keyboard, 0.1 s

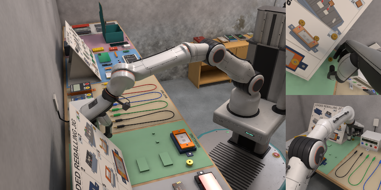R -218 689 774, -2 100 -1, -96 -2 -26, 17, tips 24 39 155, 25 94 157, 9 62 106, -14 57 94, -30 56 84. Base. Camera 721, -2 53 85, 100 4 0

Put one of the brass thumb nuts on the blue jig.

> a2 f3 s1 x1
